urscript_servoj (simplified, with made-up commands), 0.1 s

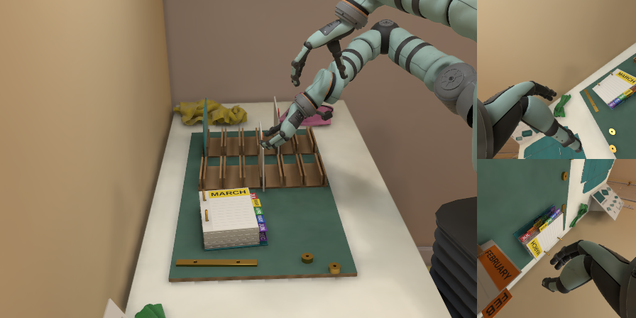R joints 52 102 -50 126 58 -47 -5, 513 -386 194, 64 -56 -52, 49 82 -29, 27, tips 13 20 105, 20 59 105, 5 59 106. L joints 146 27 -92 68 -106 99 -139, 484 -98 444, 0 0 -100, -100 0 0, 81, tips 13 10 103, 18 -89 104, 3 -90 105. Torso joints 230. Base. Camera 875 928 800, -19 -88 -44, -97 23 -3
right: servoj([0.9011, 1.7744, -0.8776, 2.2064, 1.0098, -0.8170, -0.0841])
right: rq_move(171)
right: set_thumb([0.013, 0.020, 0.105])
right: set_index([0.020, 0.059, 0.105])
right: set_middle([0.005, 0.059, 0.106])
left: servoj([2.5426, 0.4669, -1.6065, 1.1942, -1.8417, 1.7337, -2.4345])
left: rq_move(0)
left: set_thumb([0.013, 0.010, 0.103])
left: set_index([0.018, -0.089, 0.104])
left: set_middle([0.003, -0.090, 0.105])
set_torso([0.230])
set_base([0.000, 0.000, 0.0000])

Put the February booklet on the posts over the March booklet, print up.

right: servoj([0.8989, 1.7959, -0.8668, 2.1771, 1.0665, -0.8112, 0.0196])
right: rq_move(170)
right: set_index([0.020, 0.058, 0.105])
